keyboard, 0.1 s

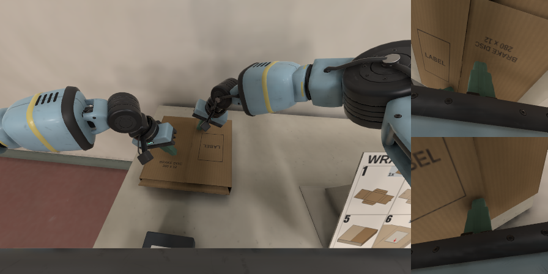R -22 462 441, -40 89 22, -90 -42 9, 0. L -108 440 308, 36 92 13, -93 35 9, 0. Base. Head 0 50. Camera 538, 0 77 64, 100 0 0

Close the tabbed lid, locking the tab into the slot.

L> a8 f1 s21 j3
